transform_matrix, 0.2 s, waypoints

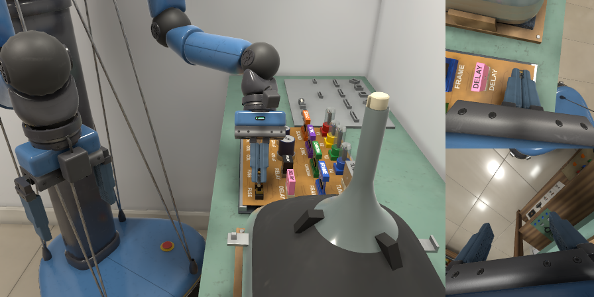R 357 -301 862, 0 0 -100, 14 99 0, 94. L 507 -12 808, 29 -50 -81, -87 -49 0, 5. Base. Camera 782 -547 1221, -48 72 -51, 84 55 -2
right matrix: -0.990 0.144 0.000 0.357 0.144 0.990 0.004 -0.301 0.001 0.004 -1.000 0.862; gripper: 0.094
left matrix: 0.402 -0.869 0.288 0.507 -0.708 -0.494 -0.504 -0.012 0.581 -0.001 -0.814 0.808; gripper: 0.005
base: 0.000 0.000 0.000

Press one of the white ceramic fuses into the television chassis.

right matrix: -0.990 0.144 0.000 0.357 0.144 0.990 0.004 -0.301 0.000 0.004 -1.000 0.862
left matrix: 0.400 -0.870 0.287 0.507 -0.712 -0.492 -0.501 -0.012 0.577 -0.004 -0.817 0.800; gripper: 0.000
base: 0.000 -0.001 0.000
